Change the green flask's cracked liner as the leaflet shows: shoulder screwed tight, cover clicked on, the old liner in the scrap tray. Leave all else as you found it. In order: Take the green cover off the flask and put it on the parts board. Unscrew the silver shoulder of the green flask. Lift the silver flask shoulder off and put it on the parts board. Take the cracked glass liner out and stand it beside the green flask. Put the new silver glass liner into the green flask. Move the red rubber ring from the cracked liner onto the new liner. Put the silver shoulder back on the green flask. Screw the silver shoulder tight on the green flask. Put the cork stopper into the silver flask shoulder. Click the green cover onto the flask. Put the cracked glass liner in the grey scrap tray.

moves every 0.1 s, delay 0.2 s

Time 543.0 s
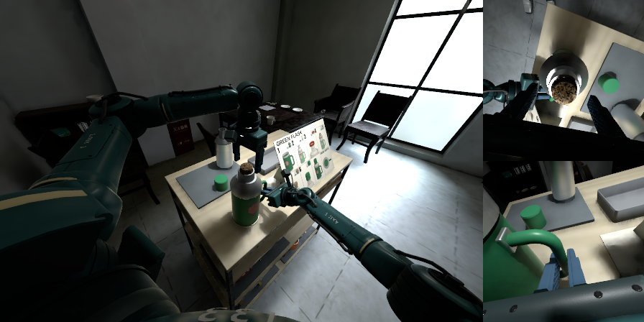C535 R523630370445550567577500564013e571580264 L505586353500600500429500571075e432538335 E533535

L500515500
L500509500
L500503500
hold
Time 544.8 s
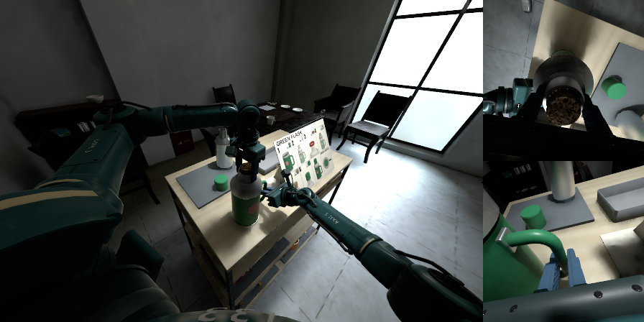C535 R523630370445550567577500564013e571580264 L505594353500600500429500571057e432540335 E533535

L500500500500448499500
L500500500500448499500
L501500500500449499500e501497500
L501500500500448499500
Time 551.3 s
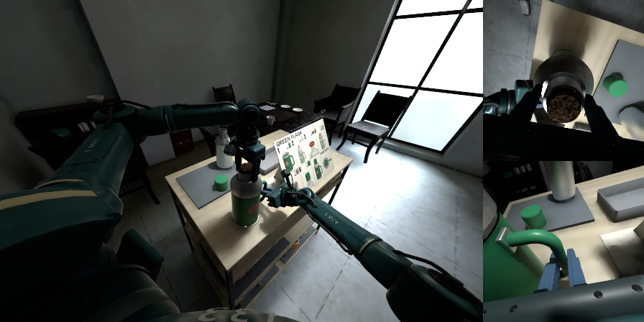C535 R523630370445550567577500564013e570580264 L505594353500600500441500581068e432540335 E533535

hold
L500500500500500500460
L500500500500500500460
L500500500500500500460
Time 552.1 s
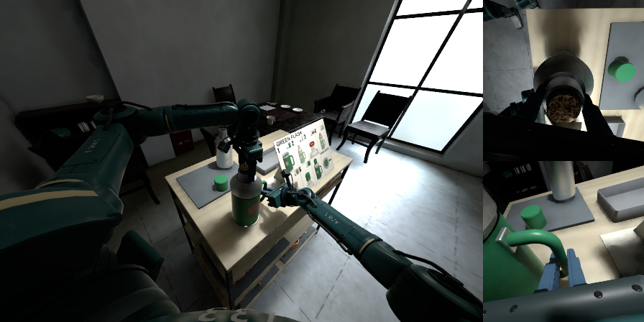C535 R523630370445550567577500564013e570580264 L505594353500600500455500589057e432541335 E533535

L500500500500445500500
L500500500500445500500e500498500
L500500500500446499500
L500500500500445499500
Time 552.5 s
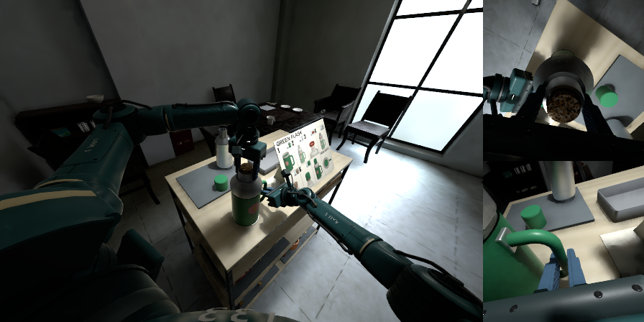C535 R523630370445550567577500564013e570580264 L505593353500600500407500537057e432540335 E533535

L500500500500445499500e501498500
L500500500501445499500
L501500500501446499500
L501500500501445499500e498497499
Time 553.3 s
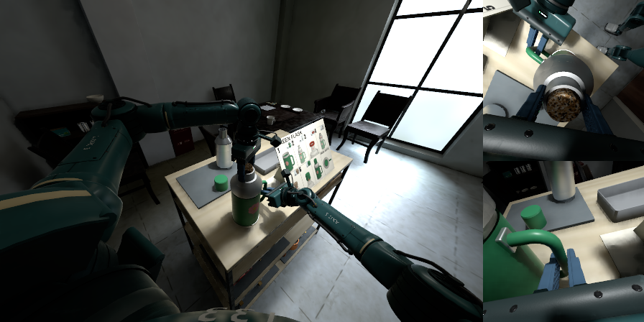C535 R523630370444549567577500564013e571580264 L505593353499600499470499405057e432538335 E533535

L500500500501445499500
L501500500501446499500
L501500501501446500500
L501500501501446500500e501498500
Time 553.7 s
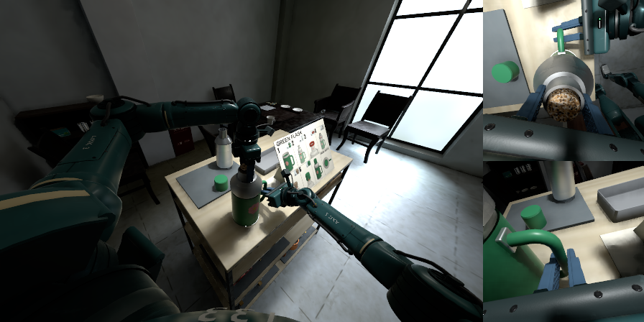C535 R523630370444549567577500564013e571580264 L505593353500600499549499413057e432538335 E533535

L500500500501445500500
L500500500501444500500e498496499
L500500501501446500500
L500500500501445500500
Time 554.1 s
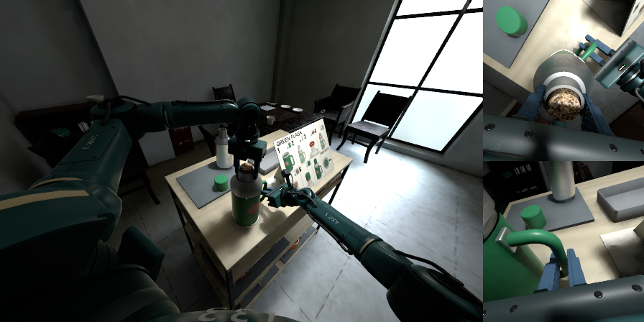C535 R523630370445549567577500564013e571580264 L505593353500600499594500467057e432537335 E533535

L500500500501445500500e501498500
L500500500500446500500
L500500500500445500500
L500500500500445500500e501497500
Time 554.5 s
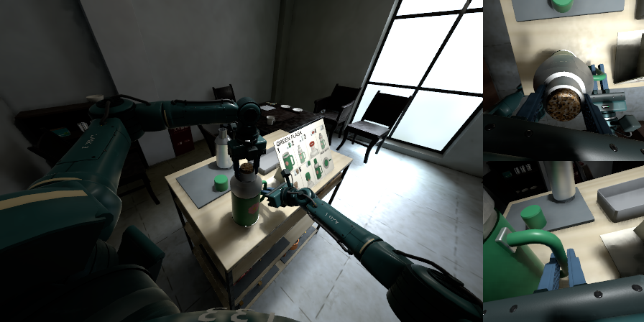C535 R523630370445550567577500564013e571580264 L505593353500600500584500555057e432536334 E533535

L500500500500445500500
L500500500500457500500
L500500500500479500500
hold
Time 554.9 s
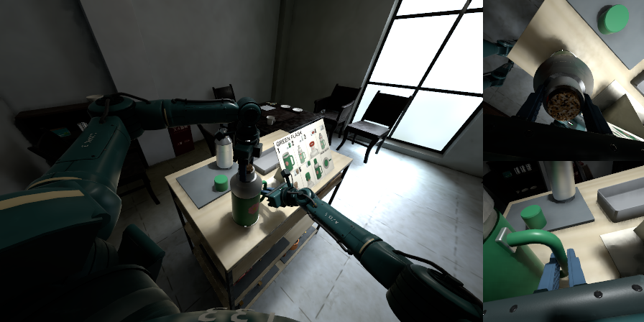C535 R523630370445550567577500564013e570580264 L505593353500600500519500598057e432536334 E533535

hold
L500500500500500500515
L500500500500500500510
hold
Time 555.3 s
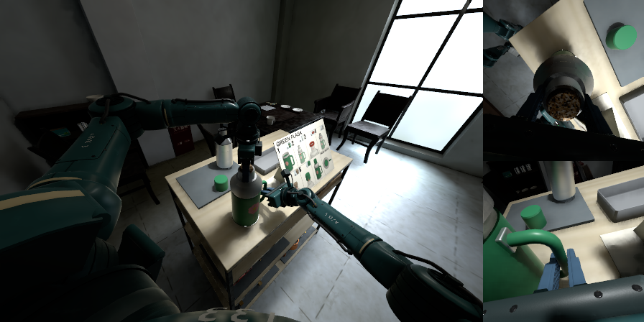C535 R523630370445550567577500564013e570580264 L505593353500600500509500600057e432536334 E533535

hold
L500500500500504500500
L500500500500523500500
L500500500500543500500e500500500
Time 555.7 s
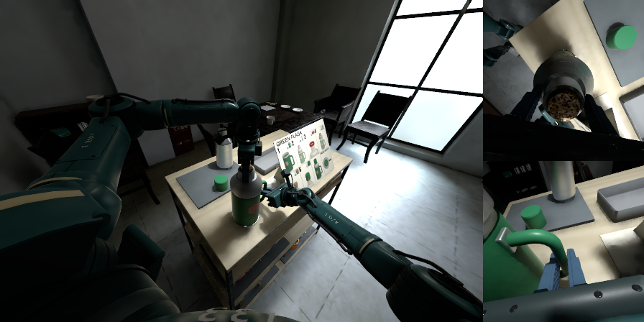C535 R523630370445550567577500564013e570580264 L505593353500600500510500600067e432536334 E533535

L500500500500553500500
L500500500500554500500
L500500500500554500500e500501500
L500500500500555500500
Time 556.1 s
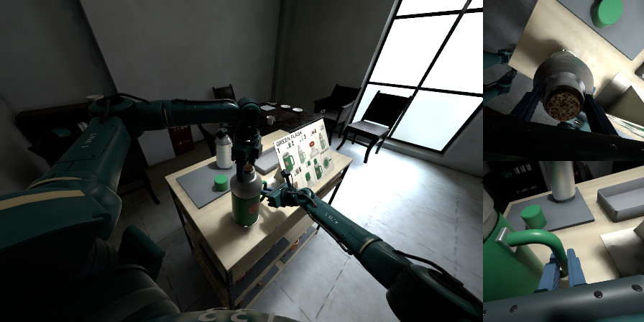C535 R523630370445550567577500564013e570580264 L505593353500600500566500575067e432537334 E533535

L500499500500555500500
L499500500500555501500e500500500
L500500500501554501500
L501500500500550500500
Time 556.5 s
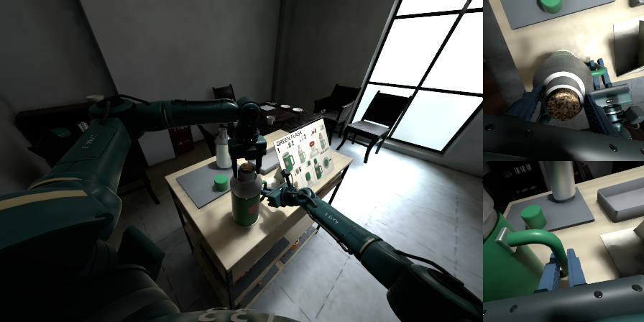C535 R523630370445550567577500564013e571580264 L505592353500600500599500513067e432537334 E533535

L500501500500532500500
L500500500500512500500
hold
L500500500500500500460
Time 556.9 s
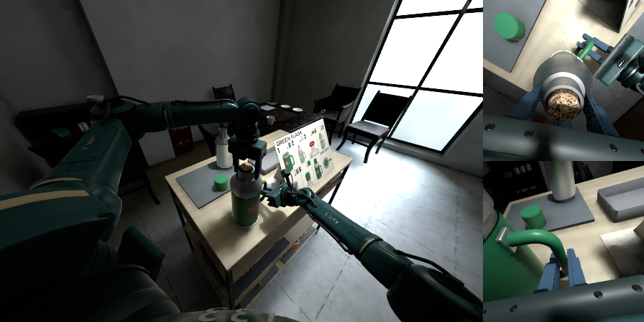C535 R523630370445550567577500564013e571580264 L505592353500600500585500447067e432537334 E533535

L500500500500500500460
L500500500500500500460
L500500500500499500490
L500500500500496500490
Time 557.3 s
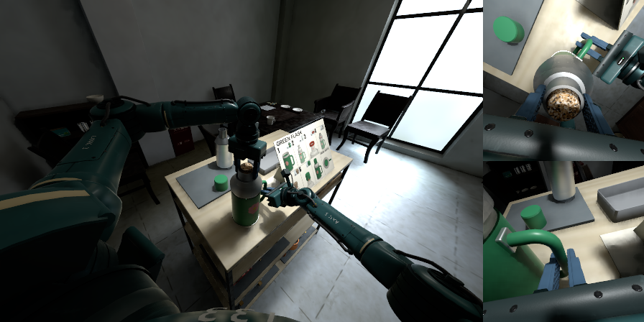C535 R523630370445550567577500564013e571580264 L505592353500600500584500446057e432537334 E533535

L500500500500481500490e501497500
L500500500500464500500
L500500500500455500500
L500500500500454499500e501498500
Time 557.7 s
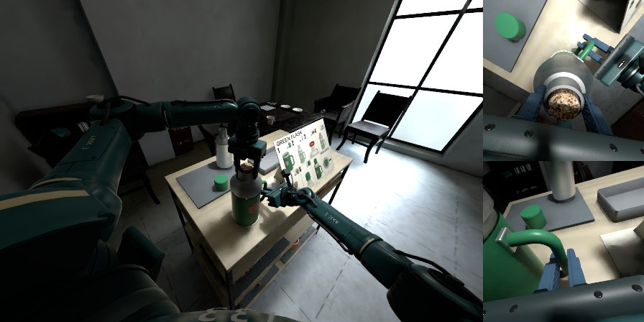C535 R523630370445550567577500564013e571580264 L505592353500600500593500464057e432537334 E533535

L500500500500454499500
L501500500500454499500
L501500500500454499500
L501500500500454499500e499495499
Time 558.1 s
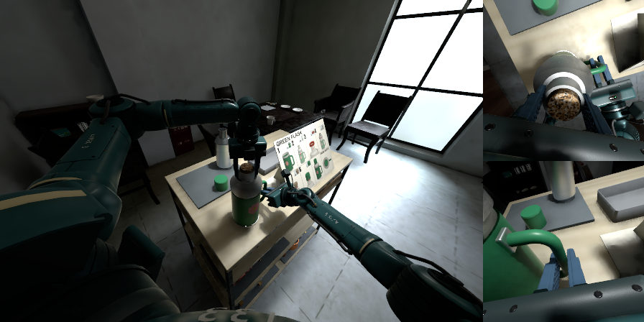C535 R523630370445550567577500564013e570580264 L505592353499600500595501532057e432536334 E533535

L501500500500454499500
L501499500500457499500
L500498500501473499500
L500496500501490499500
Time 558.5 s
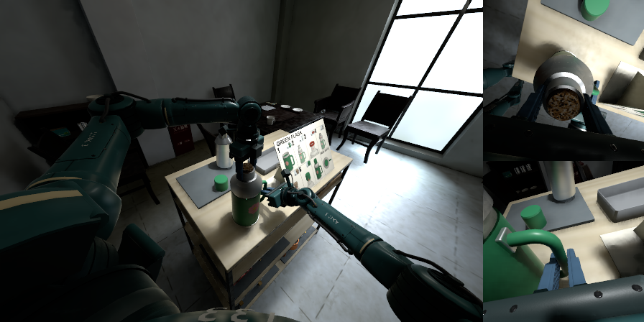C535 R523630370445550567577500564013e571580264 L505592353499600499554501584057e432535334 E533535

L500496500
hold
hold
L500495500
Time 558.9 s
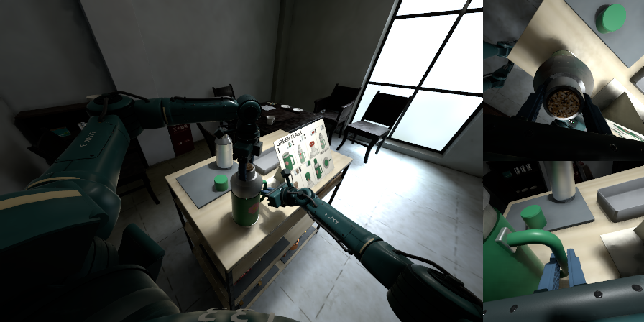C535 R523630370445550567577500564013e571580264 L505591353500600500539500592057e432535334 E533535

L500490500
L500484500
L500478500
L500466500
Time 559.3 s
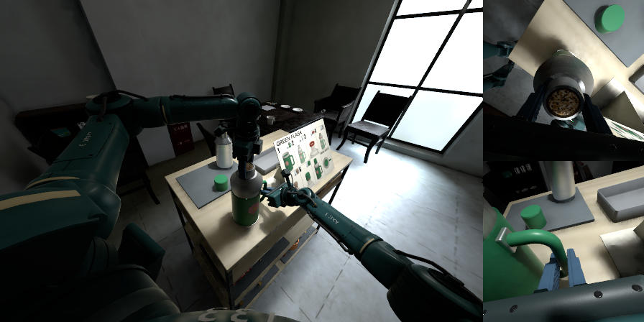C535 R523630370445550567577500564013e571580264 L505588353500600500539500592057e432534334 E533535

L499456500
L493453504500499500500e500482496
L484456508499496500500e494483494
L471468515499494500500
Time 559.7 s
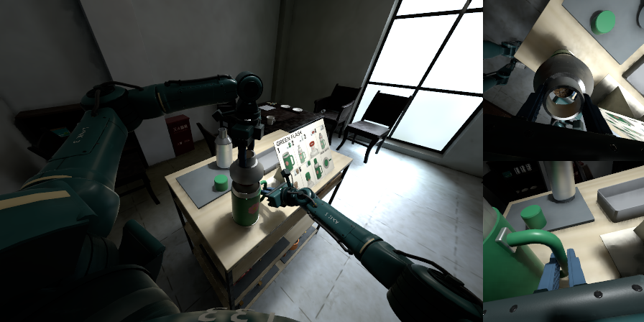C535 R523630370445550567577500564013e571580264 L504573353500600500539500592057e432528333 E533535

L462482522500493500500
L458500526500492500500
L459514526500493501500
L462525525500494501500
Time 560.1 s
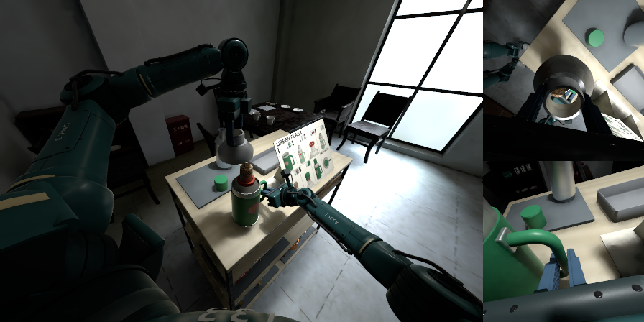C535 R523630370445550567577500564013e571580264 L491561361501600500531500595057e424527330 E533535

L465530524500494500500
L467533523501494500500
L468535522501495500500e485511493
L470537522500495500500e488510494
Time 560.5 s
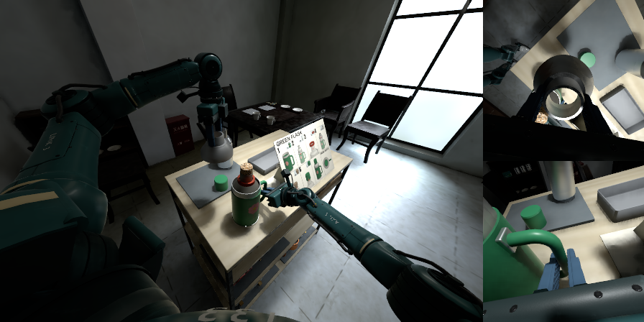C535 R523630370445550567577500564013e571580264 L477570370500600499523501597057e418532328 E533535

L472537521500495500500e492510496
L473539521500495501500
L473540520501496501500
L474541520501496500500
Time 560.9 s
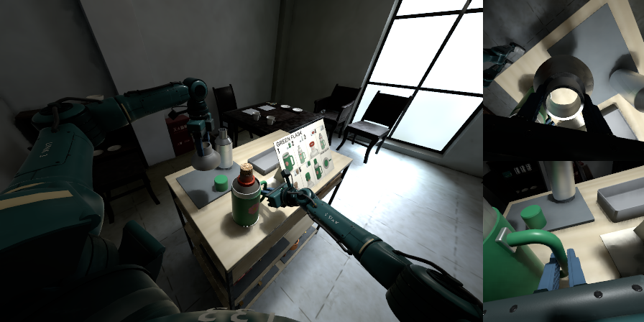C535 R523630370445550567577500564013e571580264 L463588381500600499514501599057e412538325 E533535

L475541520500495500500
L478541519500495500500
L478542519501495500500
L479542519501494500500
